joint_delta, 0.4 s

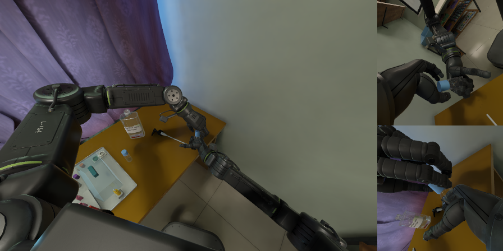R joints 28 22 -65 99 -5 -19 147, 472 124 893, 6 100 -1, 93 -6 -36, 28, tips 13 -12 102, 15 28 53, 4 31 59, -8 26 50, -20 32 47. L joints 86 44 -98 99 117 -49 -73, 486 71 939, 20 -12 -97, 35 94 -5, 37, tips 13 -15 104, 20 -64 105, 5 -64 105, -8 -34 55, -18 -33 50. Torso joints 729. Base. Head 14 49. Camera 130 20 1397, 64 16 -75, 25 -97 0

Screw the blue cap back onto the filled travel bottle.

R463408594568592210542502t500500500i500503496m500501497r500503497l503500499 L454540557510529550378500t500500500i500500500m500500500r500500500l500500500 T501 B500500500 E499500
